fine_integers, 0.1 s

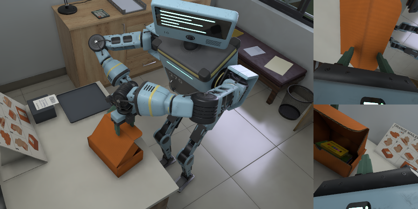R 496 -139 112, 95 28 -13, 30 -73 62, 0. L 514 27 184, 0 0 -100, -100 0 0, 68. Base. Camera 955 610 1081, -52 -48 -71, -73 68 8
49640,-13869,11245,19461,10076,18771,0,51412,2653,18447,-22218,22177,-25,6811,0,0,0

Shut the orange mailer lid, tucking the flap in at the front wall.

51344,-13550,10726,16603,15240,15930,17,51449,2665,18377,-22222,22162,-42,6812,-3,4,0
